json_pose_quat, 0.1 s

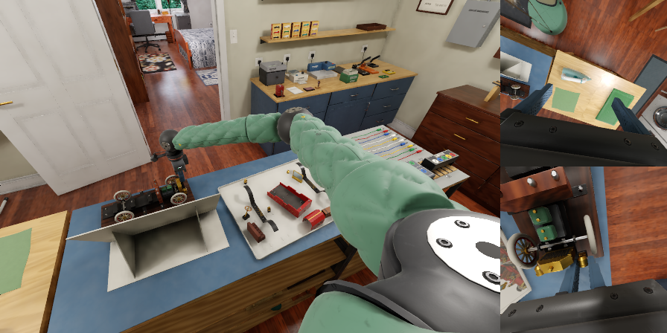R 909 -186 76, -1 0 -100, 99 -12 0, 17. L 469 650 655, 0 0 -100, 0 100 0, 110. Base. Head -34 41. Camera 132 -42 789, 62 -42 -66, -56 -83 1
{"right": {"position": [0.909, -0.186, 0.076], "rotation": [0.000, -0.750, -0.662, 0.004], "gripper": 0.017}, "left": {"position": [0.469, 0.650, 0.655], "rotation": [0.001, 0.000, -1.000, 0.001], "gripper": 0.110}, "base": [0.000, 0.000, 0.000], "head": [-0.589, 0.721]}

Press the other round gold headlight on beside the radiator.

{"right": {"position": [0.909, -0.186, 0.077], "rotation": [0.000, -0.750, -0.661, 0.001], "gripper": 0.008}}
